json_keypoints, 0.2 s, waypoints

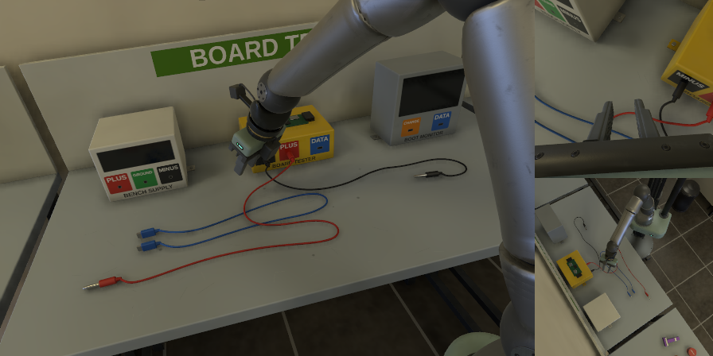R 615 -114 952, 50 -1 -86, 0 -100 1, 28. Base. Camera 117 344 1377, 57 -60 -57, -76 -65 -8
{"arm": {"points": [554.5, -113.4, 1055.5, 615.0, -90.0, 951.8, 614.9, -138.3, 952.1]}, "base": [0.0, 0.0, 0.000]}

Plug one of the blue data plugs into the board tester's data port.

{"arm": {"points": [567.1, -91.8, 1054.5, 620.9, -56.9, 950.8, 631.0, -98.6, 950.9]}, "base": [-0.1, 0.0, 0.000]}
